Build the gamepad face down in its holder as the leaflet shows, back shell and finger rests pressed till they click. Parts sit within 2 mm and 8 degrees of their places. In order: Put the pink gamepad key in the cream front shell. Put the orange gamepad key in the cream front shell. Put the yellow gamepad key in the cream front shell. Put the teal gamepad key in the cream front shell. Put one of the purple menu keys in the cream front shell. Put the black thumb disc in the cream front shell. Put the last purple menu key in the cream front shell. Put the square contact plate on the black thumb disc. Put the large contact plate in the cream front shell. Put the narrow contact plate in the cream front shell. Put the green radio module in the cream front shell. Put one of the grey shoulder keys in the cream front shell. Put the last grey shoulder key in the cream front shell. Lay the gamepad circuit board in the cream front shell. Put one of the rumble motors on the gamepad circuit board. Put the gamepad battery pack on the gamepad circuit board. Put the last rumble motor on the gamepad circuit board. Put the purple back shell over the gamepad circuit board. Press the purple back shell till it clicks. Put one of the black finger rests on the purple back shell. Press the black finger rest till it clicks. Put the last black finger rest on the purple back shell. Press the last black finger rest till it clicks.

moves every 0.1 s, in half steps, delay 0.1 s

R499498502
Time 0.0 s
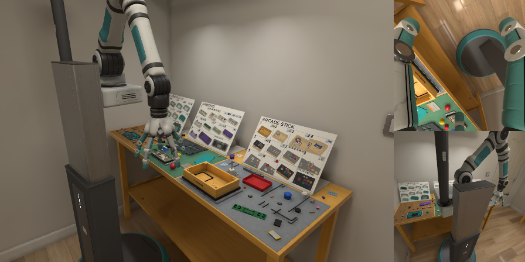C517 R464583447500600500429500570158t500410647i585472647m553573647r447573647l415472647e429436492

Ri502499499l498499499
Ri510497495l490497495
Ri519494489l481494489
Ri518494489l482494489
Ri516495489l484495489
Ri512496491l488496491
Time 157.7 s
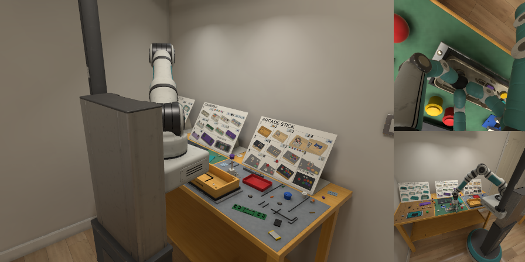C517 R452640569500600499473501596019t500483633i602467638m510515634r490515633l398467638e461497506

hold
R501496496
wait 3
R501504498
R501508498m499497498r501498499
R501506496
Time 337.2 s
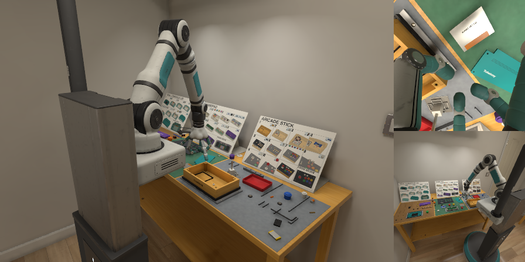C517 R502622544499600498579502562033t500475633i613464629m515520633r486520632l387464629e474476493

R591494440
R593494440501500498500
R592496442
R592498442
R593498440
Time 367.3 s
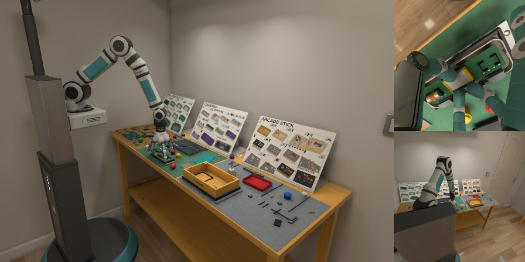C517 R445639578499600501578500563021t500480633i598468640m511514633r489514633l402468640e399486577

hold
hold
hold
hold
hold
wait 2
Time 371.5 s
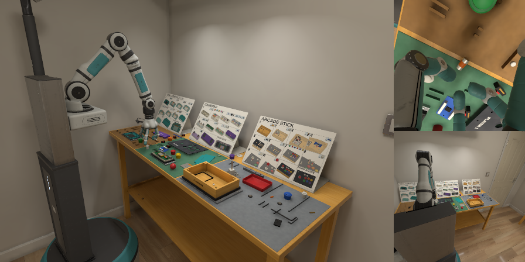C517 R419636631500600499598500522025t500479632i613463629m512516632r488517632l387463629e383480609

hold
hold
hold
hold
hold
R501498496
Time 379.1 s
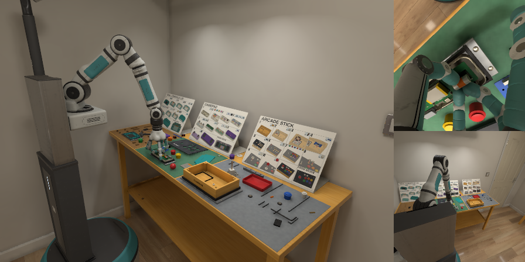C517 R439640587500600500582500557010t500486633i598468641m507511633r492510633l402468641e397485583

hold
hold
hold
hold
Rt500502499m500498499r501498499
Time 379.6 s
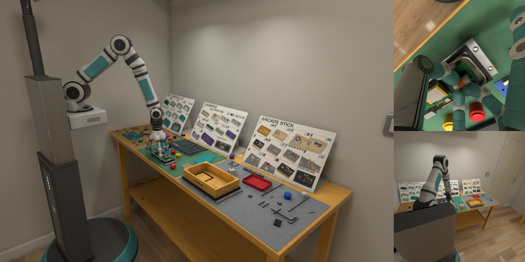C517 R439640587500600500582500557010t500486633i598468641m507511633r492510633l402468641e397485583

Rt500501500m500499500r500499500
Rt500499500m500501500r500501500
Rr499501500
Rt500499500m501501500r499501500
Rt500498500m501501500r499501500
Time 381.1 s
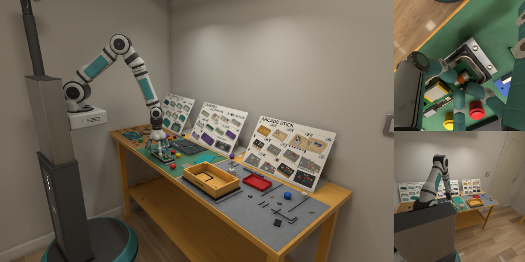C517 R439639587500600500582500557022t500481632i605466636m511515632r489515633l395466636e396484583

R498474499i505498495l495498495
R498476499i503499497l496499497
R498480499i502499498
R498488499
hold
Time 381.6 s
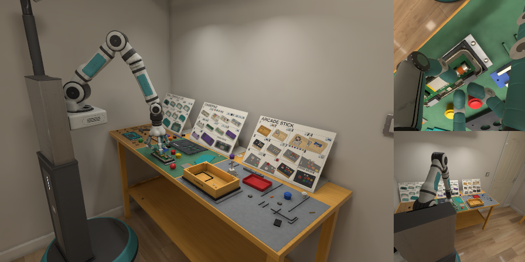C517 R439633587500600500582500557022t500481632i609465632m511516632r489515633l388464629e392480583

hold
hold
Rt500496504m503503504r498503504
Rt500478514m513518514r487518514
Rt500457517m525534517r475535517
Rt500443511m534546511r466547511
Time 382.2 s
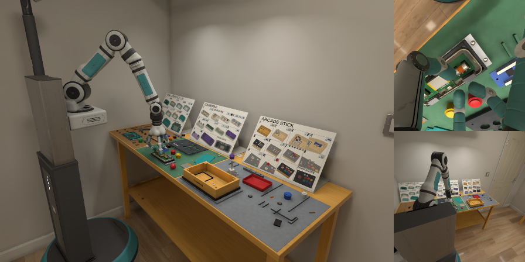C517 R439633587500600500582500557033t500475638i613463629m515520638r486520638l387464629e392480583

Rt500452501m530541501r470541501
Rt500469496m520527496r481527496
hold
hold
R496492516t500501500m500500499r499500500
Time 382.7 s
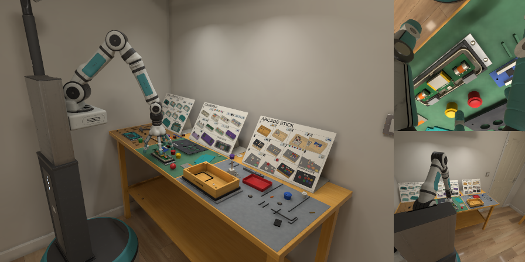C517 R439633587500600500582500557158t500411647i613463629m552571647r448571647l387464629e392480583

R494486536t500509500m497496500r502497500
R493484562500498500500t500513500m495494500r504494500
R489486582500496500500t500512500m494492500r506492500
R488488601500496500500t500508500m494492500r506492500
R489490610502494501500t500506500m494491500r506492500
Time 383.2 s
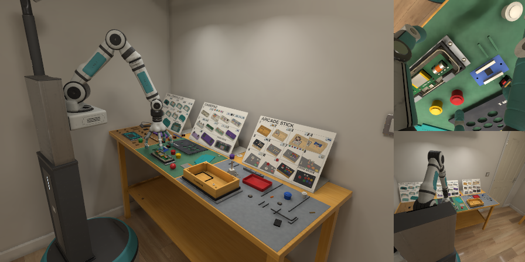C517 R437630600500600499582500558145t500422647i613463629m548566647r452566647l387464629e389478590

R487492613503494499500m494491500r506492500
R486494613502494501500t500504500m493491500r506492500
R487494613500494500500t500505500m493491500r506492500
R488496611500494500500t500507500m493491500r506492500
R488496611502494501500t500507500m493491500r506492500
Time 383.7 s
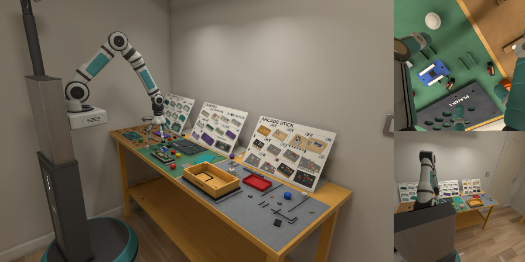C517 R434628631500600499579500562118t500430647i613463629m538553647r461554647l387464629e385480605

R488498611502494501500t500507500m493490500r506491500
R488498611503494499500t500508500m493490500r506491500
R488498611503494499500t500508500m497496500r507491500
R490498608502494501500t500508500m497496500r503496500
R490500601502496501500t500508500r503496500
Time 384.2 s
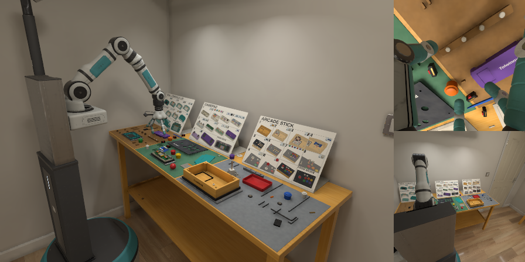C517 R431628662501600499575500566090t500442647i613463629m529540647r469542647l387464629e382486620

R491502587t500505500
R491502572502498501500t500505500
R495502552t500501500
R498502533503498499500t500508498i498501501m496494498r505493498l502500501
R499502514t500502500i499500500m500499500r501499500l500500499
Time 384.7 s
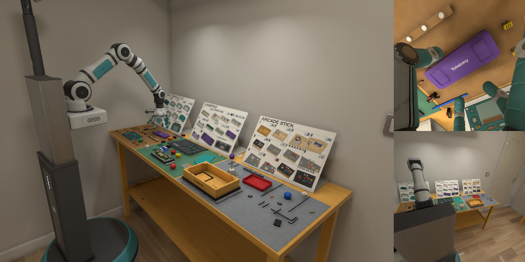C517 R429629685500600499573500568079t500451647i613463629m527538647r472538647l387464629e381494631

Rt500504499m498498499r502497499l500500499
Rt500499501m502502501r498502501l498499499
Ri501500500r499502500l499500500
hold
Rr499501500
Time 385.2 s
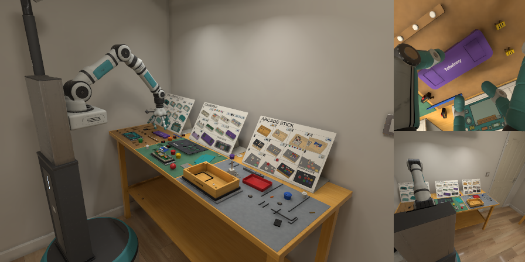C517 R429629687500600500573500569074t500454647i613463629m527536646r474536647l387463629e380495632

Rm500501500
R501498496
hold
Rl500500499
hold
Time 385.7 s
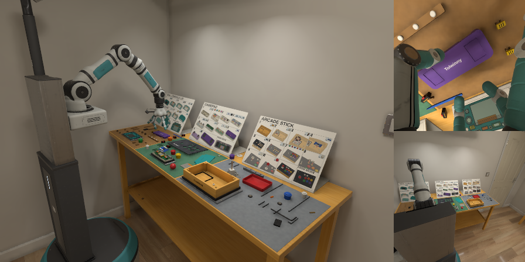C517 R429629687500600500573500569076t500453647i613463629m527537647r473537647l388464630e381495632

hold
R500514496
R500530496l500500501
R501540498l499500500
R501538498500500500500
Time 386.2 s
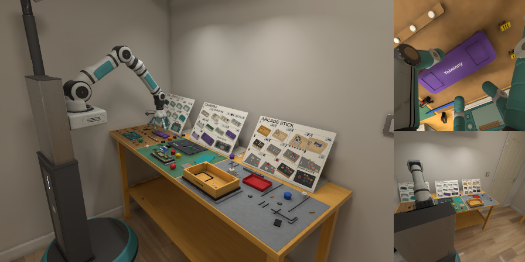C517 R429634687500600500573500569076t500453647i613463629m527537647r473537647l387464629e382497633

R499534497
R499528497
R499520497l499499499
R501512498
R501508498
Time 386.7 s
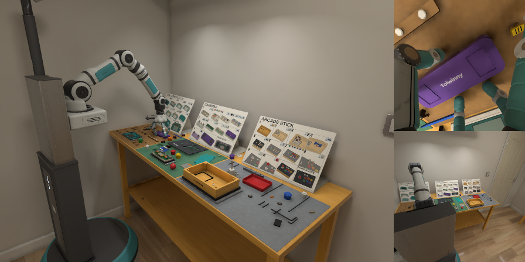C517 R429642687500600500573500569076t500454647i613463629m527537647r473537647l388464630e384503636

hold
hold
R500498496t500503500m499498500r501498500
Rt500506500m497496500r503496500
Rm497496500
Rt500506500m497496500r503496500
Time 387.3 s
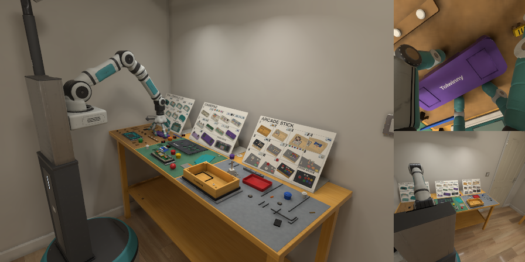C517 R429643687500600500573500569072t500456647i613463629m526536647r474535647l387463629e384503636

Rt500506500m497496500r503496500
Rt500506500m497496500r503496500
Rt500502499m499499499r501499499
Rt500506497m497496498r503496498l501500501
Rt500510496i496501503m495493497r505493497l504501504
Rt500513496i493502506m494491497r506491497l507502506
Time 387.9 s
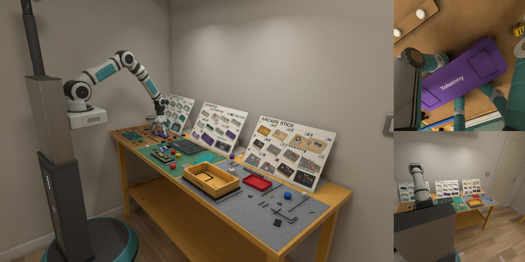C517 R429643687500600500573500569062t500462647i612464630m523532646r477532646l387463629e384503636

Rt500512496l507503506
R501494498i494502505l506502505
R501488498i494502505r505491497l506502505
R499484497i494502505l506502505
R499482497i494502504l506502504
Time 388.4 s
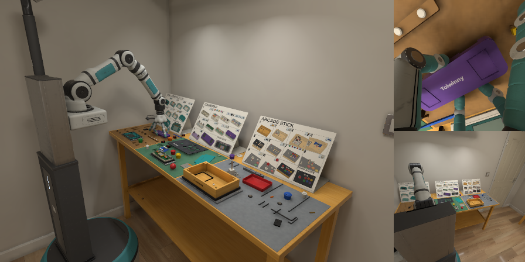C517 R429642687500600500573500569061t500463646i603466637m522532646r477532646l396466637e384503636

R499478497i497501502l503501502
R501476498
R501476498i497501501m496491497l503501501
R499480497
R499488497i496501502l503501502
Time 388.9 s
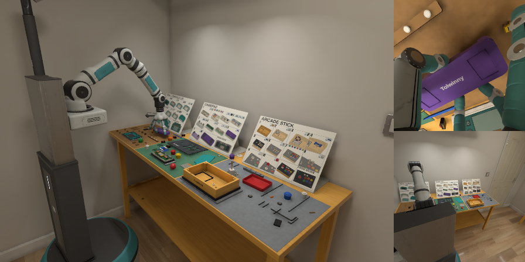C517 R429637687500600500573500569061t500463646i598468641m522532646r477532646l402468641e383499634

Ri495502503l505502503
Ri494502503l505502503
Rl503501501
R500496494
R503490482500506500500r504490497l503501501
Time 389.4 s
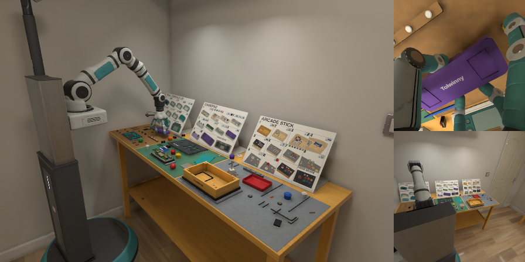C517 R429635687500600500573500569061t500463646i590471645m523532646r478532646l407470643e382499634

R505482465500516500500i499500500l504501502
R510480442500532500500
R512482421500546500500
R515486409500558500500
R515488409500566500500
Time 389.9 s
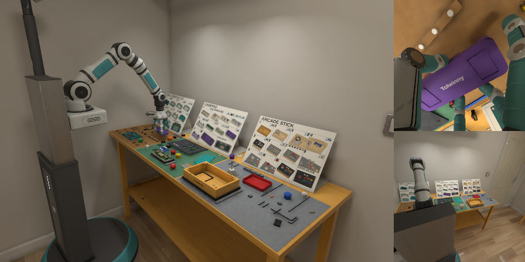C517 R431632673500600500589500546061t500463646i589471645m523532646r478532646l408470644e383492628

R513492413500568500500
R513492419500568500500
R511494423500568500500
R512494425499570502500
R511494429499570502500
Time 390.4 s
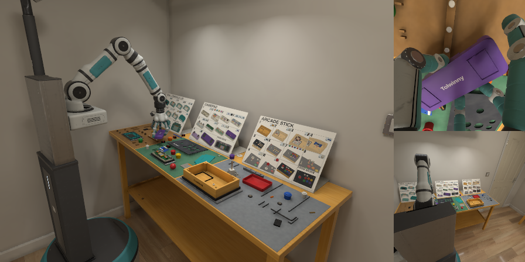C517 R435630650500600500598500482061t500463646i589471645m523532646r478532646l408470644e385485616

R510494431498568499500
R510496431498568499500r503489497
R510496431500568500500
R510496431500568500500
R509496433498568499500
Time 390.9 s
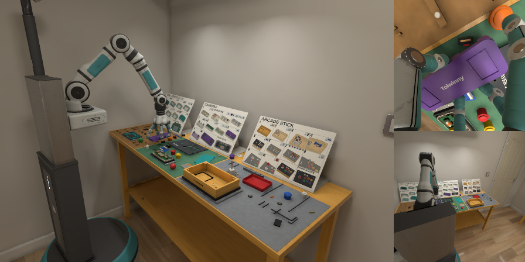C517 R438629632500600500567500425061t500463646i589471645m523532646r478532646l408469644e387482606

R509498433498570499500
R509498433500570500500
R508498430500568500500
R511496429498568499500
R512496425498568499500
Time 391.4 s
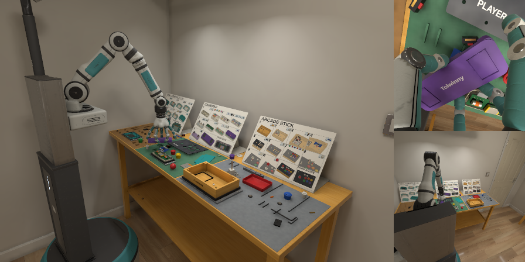C517 R441629613500600500507500400061t500463646i589471645m523532646r478532646l408469644e389480597

R511498423500568500500
R511498418500570500500
R512498416498568499500
R512500415498562499500
R512502415498556499500
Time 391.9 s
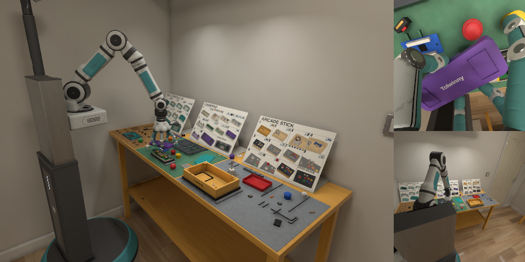C517 R444628594500600500450500413061t500463646i589471645m523532646r478532646l408469644e391479586

R511502425498546499500
R506504440500532500500
R503512465500518500500
R500518485
R499512497
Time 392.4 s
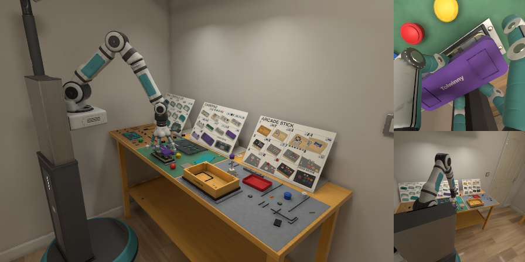C517 R447630576500600500422500438061t500463646i589471645m523532646r478532646l408469644e394481577

R500502500498500499500
hold
Rr502489497
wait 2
R496498500
R495498502
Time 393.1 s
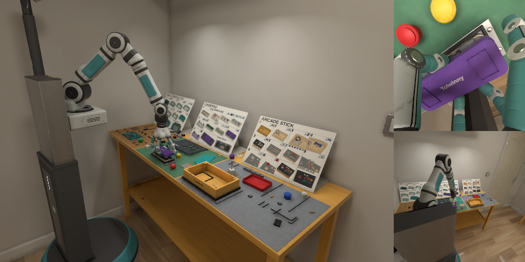C517 R447632575500600499421499438061t500463646i589471645m523532646r477531646l408469643e395482577

hold
hold
hold
R498502499502500501500
R498506499
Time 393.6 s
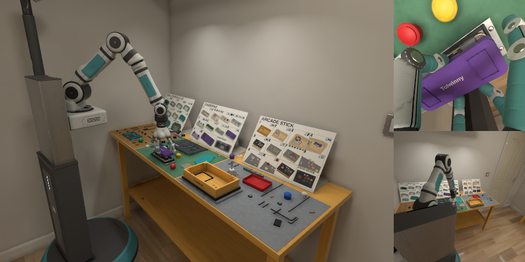C517 R447632576500600499421499438061t500463646i589471645m523532646r477531646l408469643e395482577

R499508497
R498510499
R498510499
R498506499
R498504499
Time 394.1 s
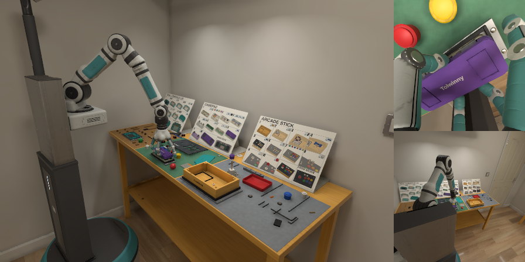C517 R447635576499600500421499438061t500463646i589471645m523532646r477531646l408469643e396484576

R496504499
R496504499
hold
R497500501
R497500501
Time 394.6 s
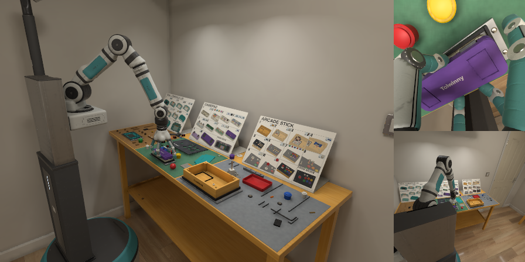C517 R447636576499600500421499438061t500463646i589471645m523532646r477531646l407469643e397485576

R498502499
R498502499
R498502499
hold
hold
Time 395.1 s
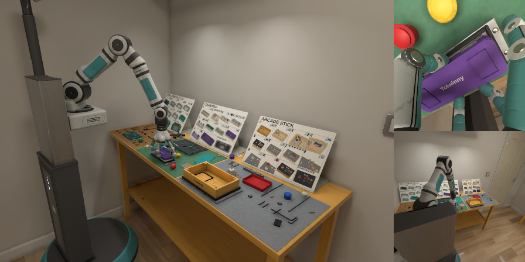C517 R447637576499600501421500438061t500463646i589471645m523532646r477531646l407469643e398485576

hold
R498502499t500508497m497493498r502492498l503502501
Rt500503499m499498499r501497499l501501501
Rt500499500m500501500r500501500l500500501
Rr499501500l500500501
Rt500499500m501501500l501500500
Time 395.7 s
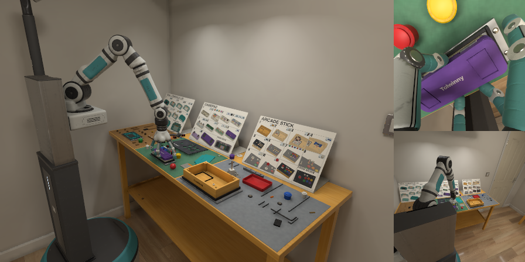C517 R447637576499600501421500438063t500461646i589471645m523533646r477533646l406468643e398485576

Rr499500500l499500499
R498500499500500500500t500498500i502500499m502502500r498501500
Rt500498500r498502500l500501500
Rm501501500l501500500
R498494499m500499500r499500500
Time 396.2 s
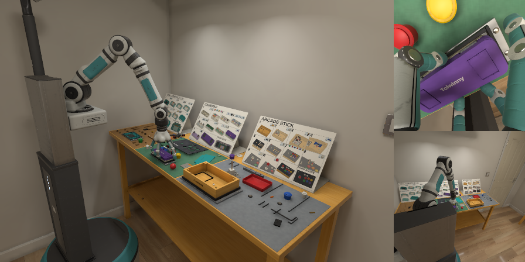C517 R447638576499600501421499438068t500459647i590471644m525535646r475534646l405469642e398486576

R498490499r500499500
R498484499i504498498l497499498
R498480499t500499500i513496493r501500500l490498494
R498476499i515495491m500501500l488497493
R498476499i513496491l489497493
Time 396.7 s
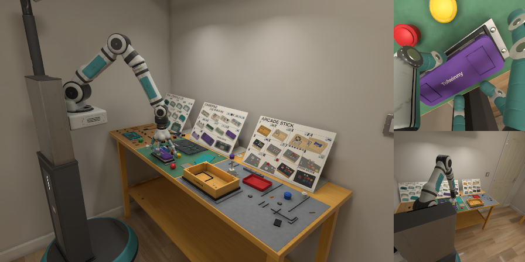C517 R447634576499600500421500438068t500458647i598468640m524534646r475534646l401467639e396484576

R498476499i511496492l490497492
R498478499i508497494
R498486499
Rl497499498
Ri501500499
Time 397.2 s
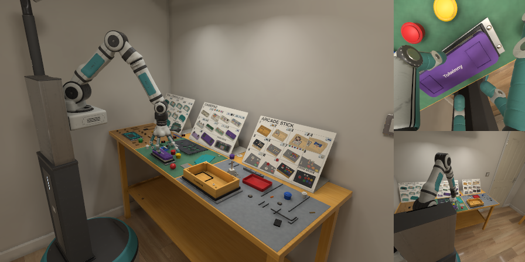C517 R447629576499600500421500438069t500457647i612464630m525535646r475534646l389464630e393481576

hold
Rt500502500m500499500r501499500
R497500503t500505500m498496500r503496500
R493502506499500497500t500508500m496493500r505493500
R493502506t500510500m494491500r506492500
